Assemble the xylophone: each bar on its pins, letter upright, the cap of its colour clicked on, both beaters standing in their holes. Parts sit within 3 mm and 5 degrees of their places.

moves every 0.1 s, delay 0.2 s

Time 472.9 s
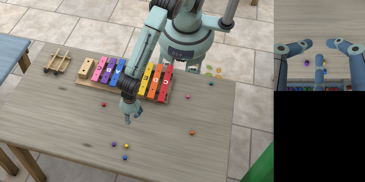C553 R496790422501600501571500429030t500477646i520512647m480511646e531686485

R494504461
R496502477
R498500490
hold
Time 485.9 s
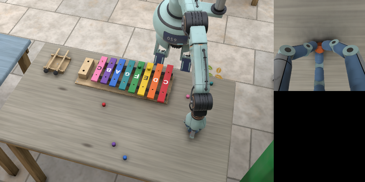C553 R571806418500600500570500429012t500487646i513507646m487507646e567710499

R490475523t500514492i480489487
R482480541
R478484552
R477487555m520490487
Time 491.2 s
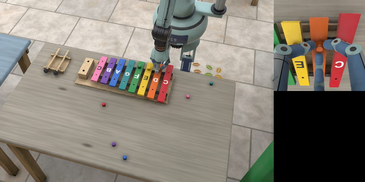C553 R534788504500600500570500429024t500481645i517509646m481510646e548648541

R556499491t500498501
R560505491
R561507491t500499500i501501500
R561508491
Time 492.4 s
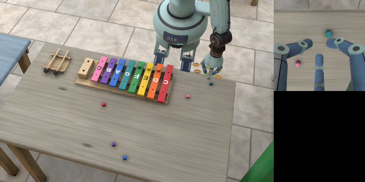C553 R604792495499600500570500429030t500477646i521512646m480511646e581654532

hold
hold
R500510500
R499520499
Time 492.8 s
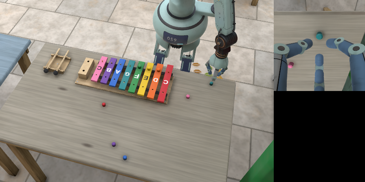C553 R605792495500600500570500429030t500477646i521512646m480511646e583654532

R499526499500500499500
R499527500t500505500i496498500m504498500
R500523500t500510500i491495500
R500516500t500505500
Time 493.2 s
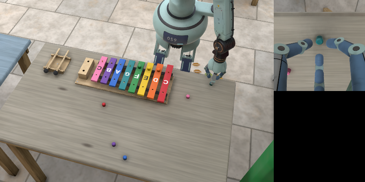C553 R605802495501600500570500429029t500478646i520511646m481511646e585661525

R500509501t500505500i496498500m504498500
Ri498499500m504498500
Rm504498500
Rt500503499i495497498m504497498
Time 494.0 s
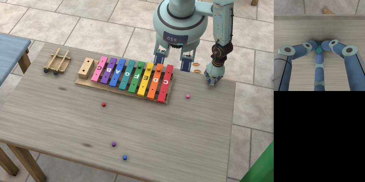C553 R605807495501600500570499429012t500486646i512506646m486508646e586664523

R492475501t500509496i487493493m512492493
R473472504t500509495
R454476508t500510495i487493492
R443481510m513492493
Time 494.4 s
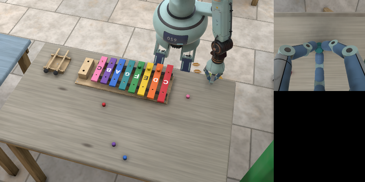C553 R600798495501600499570499429012t500486646i511506646m486508646e581657528

R442485510t500512494i485492491m515491491
R441486510t500514493i483491489m518490489
R441485510t500515492i481490488m520489488
R440485510
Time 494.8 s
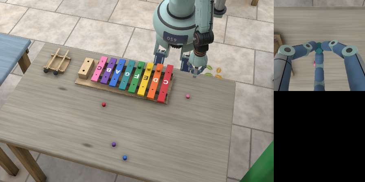C553 R575791500501600499570499429012t500486646i511506645m486508646e566650535

R439487510
R440489510m519488488
R440492511
R438493510500500502500
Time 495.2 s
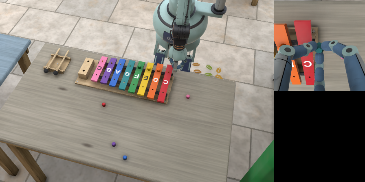C553 R549785504502600499570498429012t500487646i511506645m487508646e555645543

R439495510
R438496511
R439497511
R440497510
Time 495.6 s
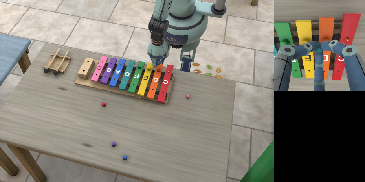C553 R523783508501600499570498429012t500487646i511506645m486508646e544645546

R442497509
R452498508
R466499506
R483500503
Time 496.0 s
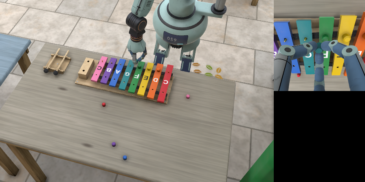C553 R499781512501600499570499429012t500487646i511506645m486508646e534648548

Rt500510495i487493493m513492493
R499500500
hold
R500501500t500508496i488494494m512493494
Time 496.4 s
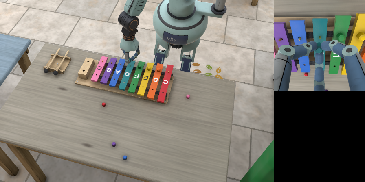C553 R495781513500600499570499429012t500486646i511506646m486508646e532649548

R501508500t500506497i491495495m509494495
R502514500t500505498i493496496m507495496
R501517500t500504498i494497497m506496497
R500517500t500504498i495498497m505497497
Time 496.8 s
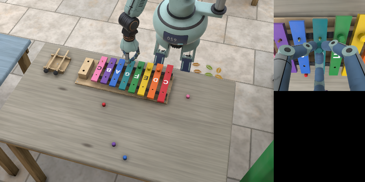C553 R495784513500600499570499429013t500486646i512506646m486508646e531650546

R500515501t500503499i496499498m505498498
R501512500t500505498i493497497m507496497
R501508500t500512494i485492491m515491491
R500505500t500519489i477487484m523486484
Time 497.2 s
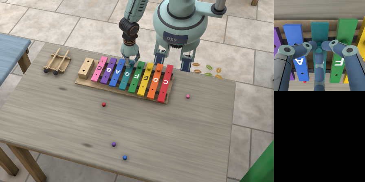C553 R495791513500600499570499429014t500486646i512507646m486508646e528654543

R500506500t500521487i475486481m526485481
R500509500t500523485i471484477m529483477
R500510500t500527482i467482472m533481472
R500511500t500528481i466480469m535480470
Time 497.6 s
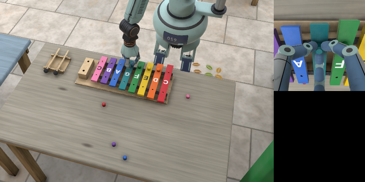C553 R495792513500600499570499429011t500487645i511506644m487508645e527655542

hold
R500508500
R500503500
R500499500
R500498500
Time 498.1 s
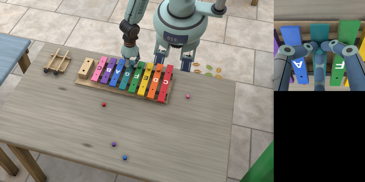C553 R495792513500600499570499429010t500488644i511506644m487508645e527655542

R500497500
Rt500523485i470483476m530482476
Rt500523486i471484477m529483477
Rt500525483i468482472m532481473
Rt500528481i465480468m535479469
Rt500522486i472484478m528483479
Rt500508496i489494494m511494494
Rt500499500i501501500m499501500
Rt500497500i503502500m498502500
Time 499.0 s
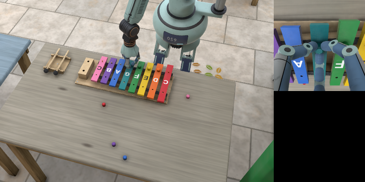C553 R495792513500600499570499429011t500487645i511506645m487508645e528654543

Rt500496500i503502500m497502500
hold
hold
Rt500497500i503502500
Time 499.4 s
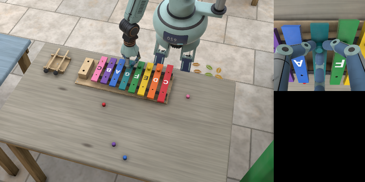C553 R495791513500600499570499429020t500482645i515508646m483511646e528654543

R500498499t500495501i505503501m497501501
R500487496
R500477488t500497501
R500480468
R500489447i501501500m499500500
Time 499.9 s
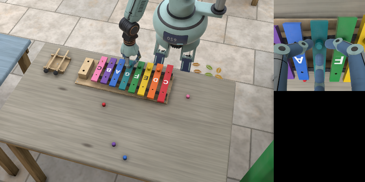C553 R495786511500600499570499429028t500478646i519511646m481511646e530652544

R500497437t500499500
R501500435
R501500435
R501500435
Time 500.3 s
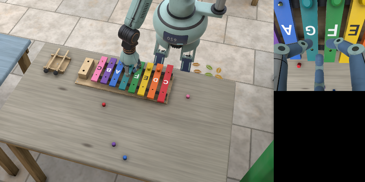C553 R496783482500600500570500429030t500477646i520512646m480511646e531659535

R500500435
R500500436
R500500437
R500501440
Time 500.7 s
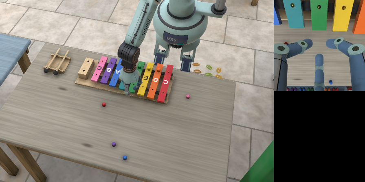C553 R496783457500600500570500429030t500477646i520512646m480511646e530673521

R500501450
R500500464
R500499481
hold
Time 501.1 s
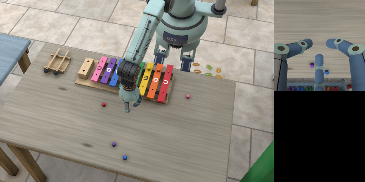C553 R497783436500600500570500429030t500477646i520512646m480511646e530692511

hold
R499500500
hold
B501500500
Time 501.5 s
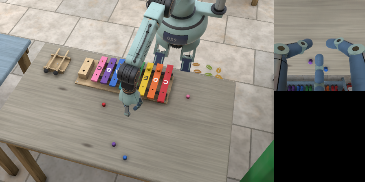C553 R497783435500600500570500429030t500477646i520512646m480511646e530693511

B509498500
B523494500
B538490500
B548487501
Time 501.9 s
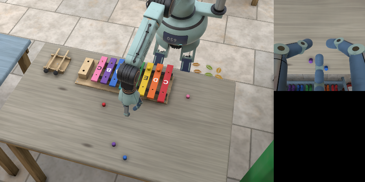C553 R495782432500600499570499429030t500477646i520512646m480511646e528693507

B553485501
B552485500
B545487500
R501499501 B534491500
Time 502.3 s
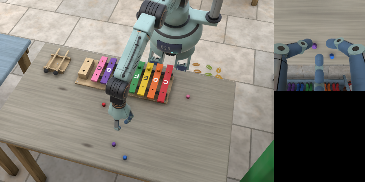C553 R483783411500600499570499429030t500477646i520512646m480511646e516693488

B518495500
hold
hold
hold
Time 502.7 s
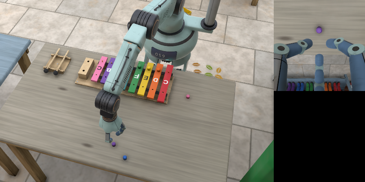C553 R478783402500600500570500429030t500477646i520512646m480511646e511694478

hold
hold
hold
hold
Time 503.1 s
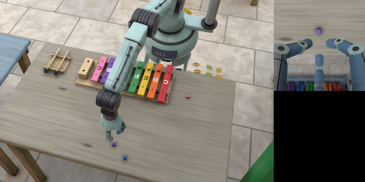C553 R478783403500600499570499429030t500477646i520512646m480511646e511693479

R500510500
R499522500
R499532500
R499536500
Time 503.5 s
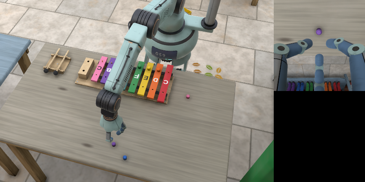C553 R478787403500600500570500429030t500477646i520512646m480511646e511696478

R500536500
R500531500t500505500i495497500m504498500
R500524500t500510500i492495500
R500517500t500505500i496498500m504498500
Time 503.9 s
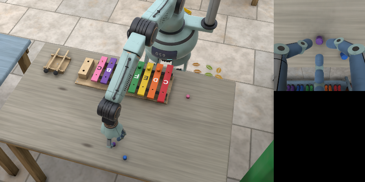C553 R478802403500600500570500429029t500477646i519511646m481511646e510705476

R500509500t500505500i496497500m504498500
Ri497498500m504498500
Rt500501500i499500500m502499500
Rt500506497i492496496m508495496
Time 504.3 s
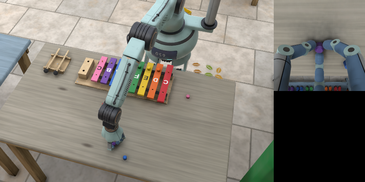C553 R478807403500600499570499429016t500485647i514508647m485509647e509708476

Rt500512494i485491491m515491491
Rt500514492i482489488m518489488
Rt500514493m518490489
Rt500514492i482490488m518490488
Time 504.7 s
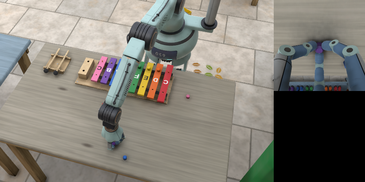C553 R478807403500600499570499429012t500486646i512507646m487508646e509708476

R500500501m519489488
Rt500515492i482489488
hold
hold
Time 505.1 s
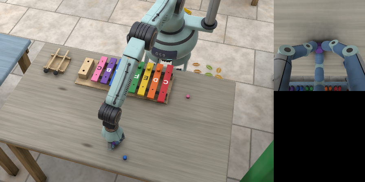C553 R478807403500600499570499429012t500487645i512506645m487508646e509707476

R500486504
R500474510
R499474530
R497482550
R496486560
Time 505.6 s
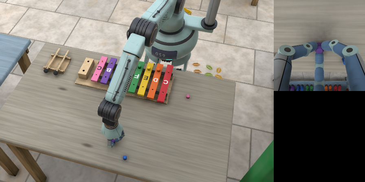C553 R478800407500600499571499429012t500487645i512506645m487508646e510695479

R496488563501500500500
R496490562
R496491563
R497491562
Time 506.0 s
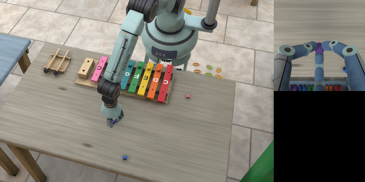C553 R476794432500600499570499429012t500487645i512506645m487508646e509673492

R496490563
R496490561
R496491562
R496491562
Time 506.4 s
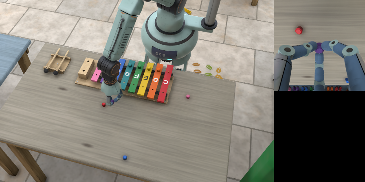C553 R474789463500600499570499429012t500487645i512506645m487508646e509659505

R496491562
R497491561
R496491562
R496490561
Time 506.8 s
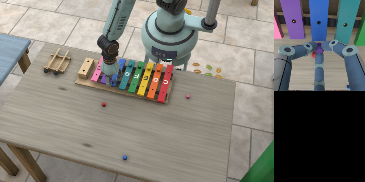C553 R472786486500600499570499429012t500487645i512506645m487508646e510650518

R496491558
R497493547
R497495533
R498498516
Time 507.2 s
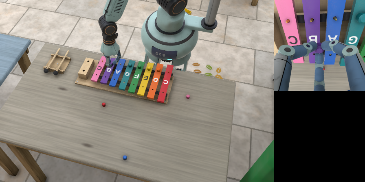C553 R470782512500600498570499429012t500487645i512506645m487508646e511644529

R499500505
hold
R500500500
R500501500t500513493i483491489m518490489
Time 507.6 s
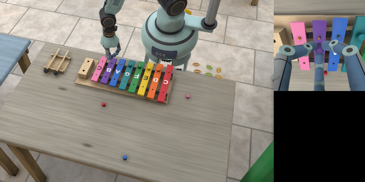C553 R470781518500600499570499429012t500487645i512506645m487508646e511643531

R500508500t500511494i486492491m515492491
R499515500t500509495i488493493m513493492
R499518500t500508496i489494494m512493494
R500518500i490494494m511494494
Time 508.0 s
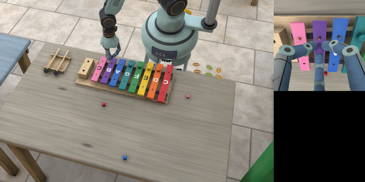C553 R470783518500600499570500429012t500487645i512507645m487508646e508645530

R500516500
R500513500t500511495i486492492m515492492
R500508500t500520488i475486482m526485481
R501505500t500529480i466480469m535480468
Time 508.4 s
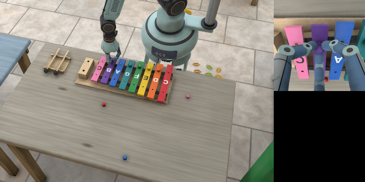C553 R470791518500600499570500429013t500486645i512507646m486508646e503649527

R501506500m535480469
R500509500
R500510500
R501511500i466481470
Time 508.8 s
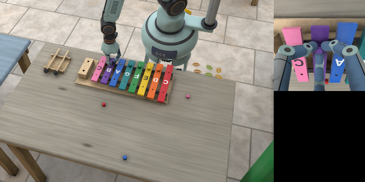C553 R470792518500600499570500429010t500488645i511506644m487508645e502650527

R501510500
R501508500
R501504500
R501500500
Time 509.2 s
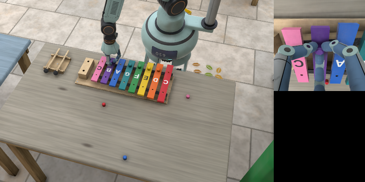C553 R470793518499600499570500429010t500488644i510507644m487508644e501650527

R501499500
R501498500
hold
hold
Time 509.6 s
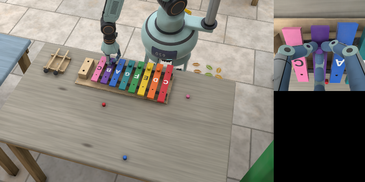C553 R470792518500600499570500429011t500488645i511506644m487508645e502650527

Rt500515491i481489487m520488487
Rt500501500i499500500m501500500
Rt500498500i502501500m498501500
Rt500497500i503502500m497502500
Rt500497499
Ri502501500
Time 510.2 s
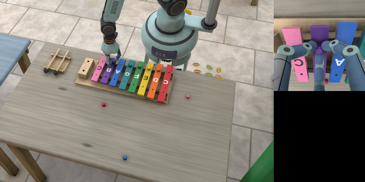C553 R470792518500600499570500429016t500485646i513507645m484509646e502649527

Ri502501500
R499500500t500498501i503502501
R500493498t500495501i505503501m497502500
R501480495t500495501m497502501
R503477480t500496501
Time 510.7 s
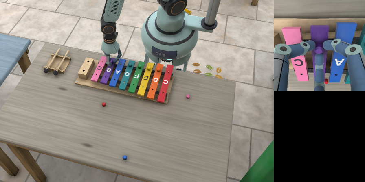C553 R470791518500600499570500429021t500482645i516509645m483510646e503649527

R506487458i502501501
R509497442
R510502435499500500500
R511504435
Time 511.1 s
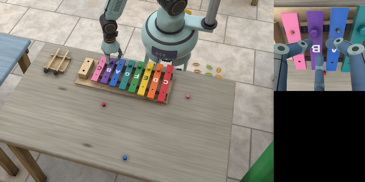C553 R472784506500600500570500429030t500477646i520511646m480511646e510647523

R510505436498500500500
R510505437
R510505436498500500500
R510505435
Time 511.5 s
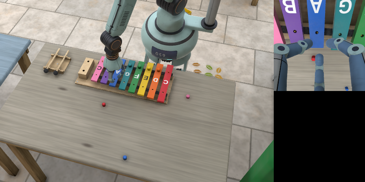C553 R476786478499600499570500429030t500477646i520512647m480511646e512653511

R510505437498500500500
R510505436
R510505437498500500500
R510505436
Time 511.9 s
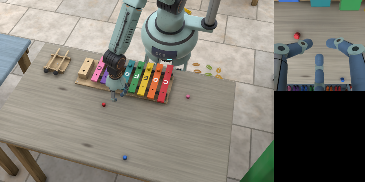C553 R481788451499600498570499429030t500477646i520512647m480511646e514662499

R510505437498500500500
R510505436
R510505437498500501500
R510505437
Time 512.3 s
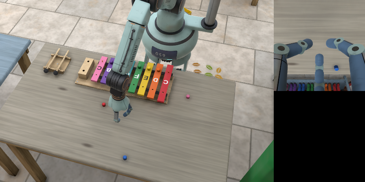C553 R486790420499600497570498429030t500477646i520512647m480511646e515676486

R509505438498500500500
R508505445
R506504458498500500500
R503502473
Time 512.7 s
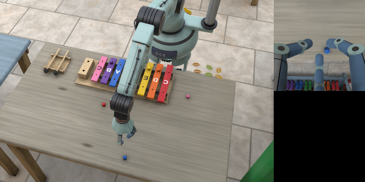C553 R490791397499600496570498429030t500477646i520512647m480511646e518700474

hold
R500500497
hold
hold
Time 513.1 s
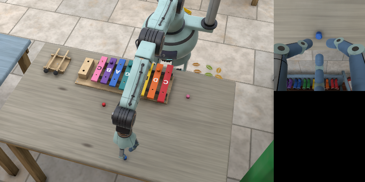C553 R492792387498600495570497429030t500477646i520512647m480511646e518711472

R498510499
R498520499
R499527500499500501500
R499526499t500505500i495497500m504498500
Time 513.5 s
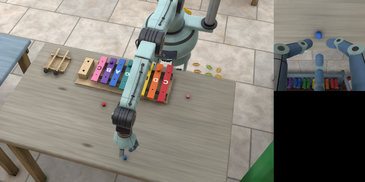C553 R492795387499600494570497429030t500477646i520512647m480511646e518715471

R500522499t500510500
R500517500t500505500i495497500m504498500
R500508500t500505500i495497500m504497500
Rm504497500
